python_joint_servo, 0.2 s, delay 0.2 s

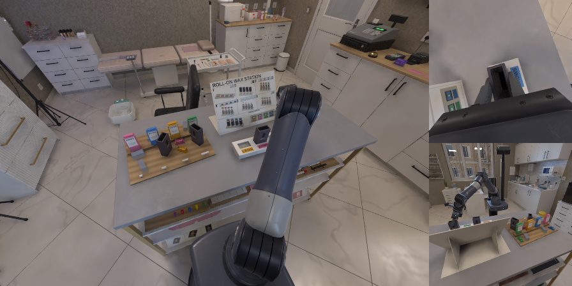R joints 40 58 49 -26 55 61, 525 -499 996, 1 -48 -88, -100 -1 0, 36. Torso joints 551. Base. Head -18 48. Camera 17 127 1575, 64 -21 -74, -32 -95 0
arm.servo_j([0.702, 1.018, 0.859, -0.458, 0.967, 1.070])
arm.gripper.move(0.036)
torso.move(0.551)
base.move(0.000, 0.000, 0.000)
head.move(-0.322, 0.831)

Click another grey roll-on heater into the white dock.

arm.servo_j([0.703, 1.017, 0.863, -0.458, 0.966, 1.070])
arm.gripper.move(0.047)
